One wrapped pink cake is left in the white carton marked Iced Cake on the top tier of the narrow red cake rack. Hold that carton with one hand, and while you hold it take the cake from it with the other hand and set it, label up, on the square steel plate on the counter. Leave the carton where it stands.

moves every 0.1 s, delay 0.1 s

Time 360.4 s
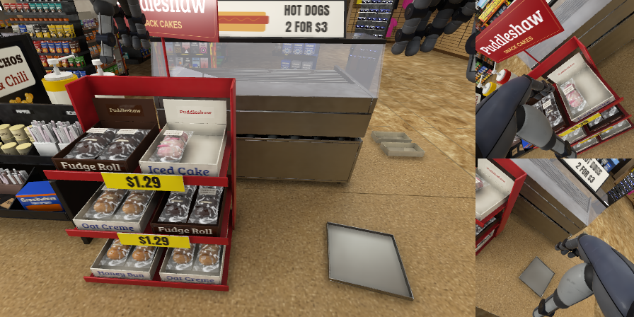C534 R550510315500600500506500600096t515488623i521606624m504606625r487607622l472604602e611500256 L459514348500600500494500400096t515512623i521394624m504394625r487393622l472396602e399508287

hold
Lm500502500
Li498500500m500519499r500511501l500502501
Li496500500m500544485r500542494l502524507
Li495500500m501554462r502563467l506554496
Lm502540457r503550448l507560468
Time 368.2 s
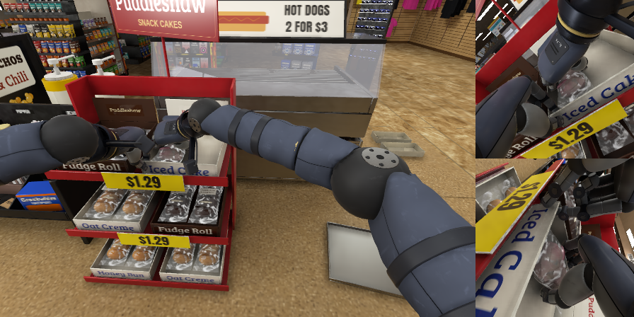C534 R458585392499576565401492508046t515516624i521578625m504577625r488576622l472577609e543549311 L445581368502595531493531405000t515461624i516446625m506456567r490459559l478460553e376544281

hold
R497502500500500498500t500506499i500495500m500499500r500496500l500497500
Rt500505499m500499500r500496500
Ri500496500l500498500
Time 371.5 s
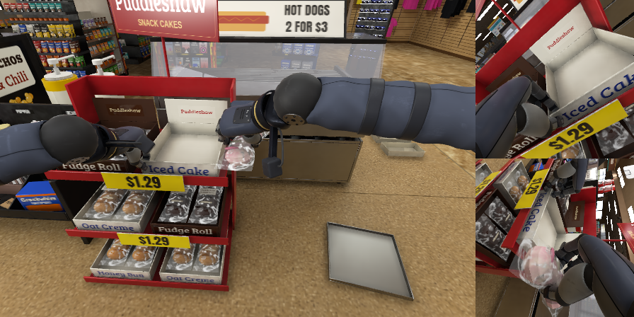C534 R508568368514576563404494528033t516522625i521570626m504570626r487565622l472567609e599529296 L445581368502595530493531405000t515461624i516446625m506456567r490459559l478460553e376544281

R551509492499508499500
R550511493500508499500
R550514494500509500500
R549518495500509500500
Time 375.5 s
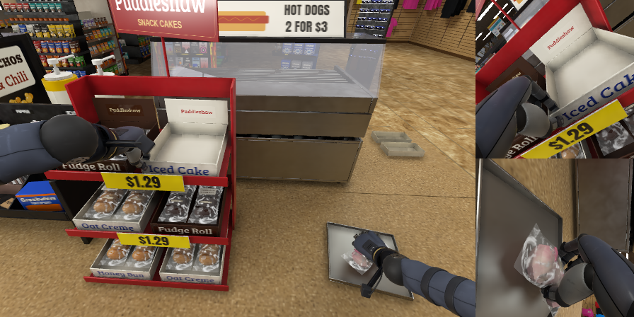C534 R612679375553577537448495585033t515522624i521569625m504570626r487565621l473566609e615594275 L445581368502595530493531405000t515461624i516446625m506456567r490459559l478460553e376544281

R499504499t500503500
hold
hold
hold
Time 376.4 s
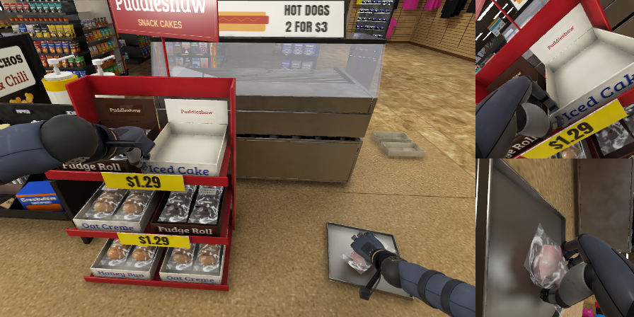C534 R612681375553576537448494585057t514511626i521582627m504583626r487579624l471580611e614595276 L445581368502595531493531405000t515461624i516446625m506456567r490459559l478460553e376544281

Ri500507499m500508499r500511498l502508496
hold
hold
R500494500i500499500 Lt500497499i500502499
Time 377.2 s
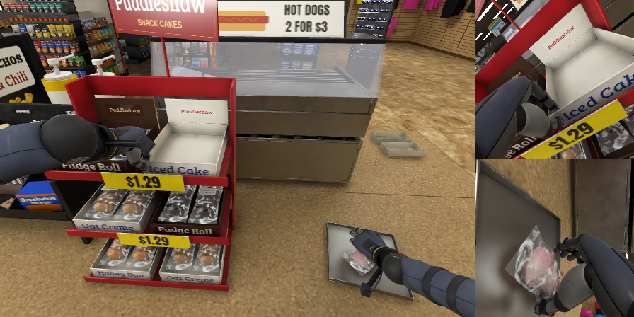C534 R611673374553576537448494585088t515495624i521598625m504598625r487599622l473595607e619588275 L445581368502595531493531405000t514462624i516445625m506456567r490459559l478460553e376544281

R489459493 L499482496t500508500i499492500m500500502r500500502l500500502
R487462491 L497471490t500507500i499492500m500501503
R487466492 L493462483t500514500i499486500m500501505
R489474493 L489460477t500506500i499494500m500501504r500500502l500500502
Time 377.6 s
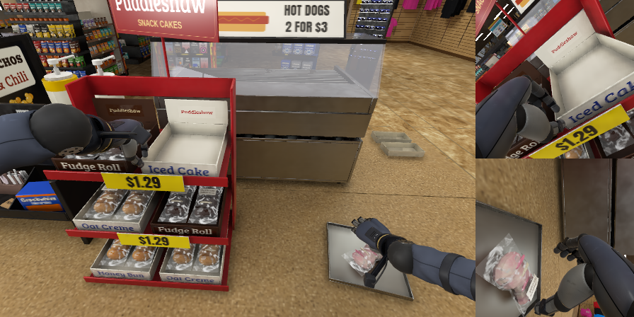C534 R606657371553576537448494585088t515495624i521598625m504599625r487599622l473595607e625577272 L444572365502595531493531405009t515470624i516436625m506456569r490459561l478460555e375541278

R492481495 L488463476t500511500i499489500
R495489497 L490471479t500504500i500496500m500500502r500500502l500500502e493494484
L493480485t500512500i500488500r500500502l500500502e495495488
R500500500 L496489492t500511500i500490500r500500502
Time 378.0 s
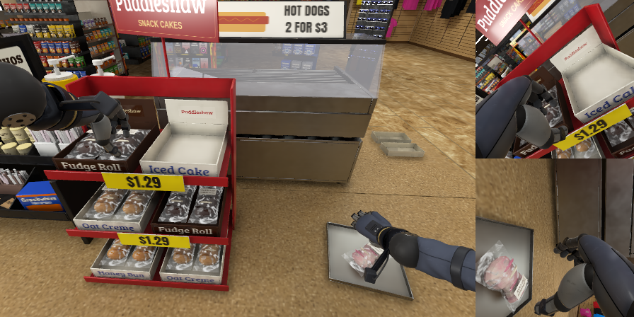C534 R603650370553576537448495585088t515495624i521598625m504599625r487599622l473595607e627575271 L439558356502595531493531405025t515480624i515426625m506457573r490459563l478460557e372539272

Lr500500502
L500499500l501501501
Ll501501501
Lr500500501
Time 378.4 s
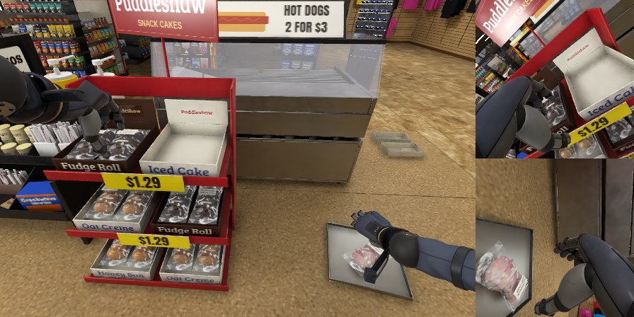C534 R603650369553576537448495585088t515495624i521598625m504599625r487599622l473595607e627575271 L439556354502595531493531405039t514490624i515416625m506457574r490460565l478460559e371539271

hold
hold
hold
hold
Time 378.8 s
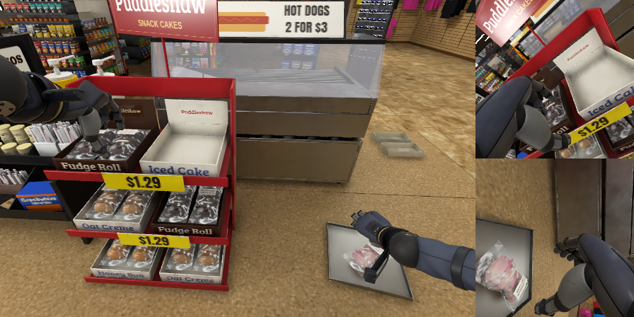C534 R603650369553576537448495585088t515495624i521598625m504599625r487599622l473595607e627575271 L439556354502595531493531405040t515491624i515416625m506457574r490460566l479461559e371539271

hold
hold
hold
hold
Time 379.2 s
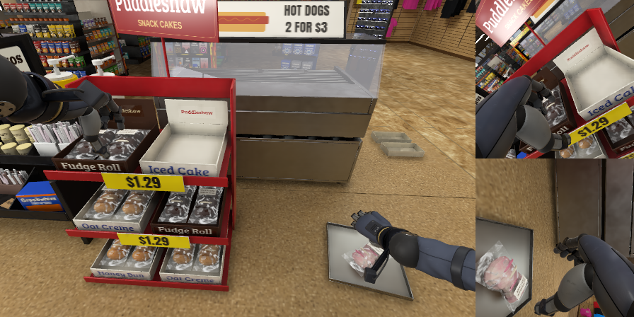C534 R603650369553576537448495585088t515495624i521598625m504599625r487599622l473595607e627575271 L439556354502595531493531405040t515491624i515416625m506457574r490460566l479461559e371539271

done
